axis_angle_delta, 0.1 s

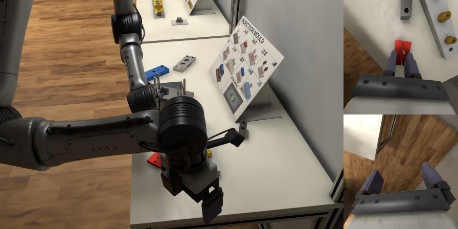R 308 -429 275, 9 4 -100, 71 -70 3, 94. L 181 -59 102, 17 30 -94, 85 -52 -1, 22. Base. Camera 327 -777 738, -11 78 -61, 99 11 -4

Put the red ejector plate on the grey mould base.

right position: 0.0 0.1 0.0; rotation: 0.96 0.26 0.09 0.1
left position: 0.5 -1.1 0.0; rotation: -0.04 -0.04 1.00 1.4
base: 0.0 0.0 0.0
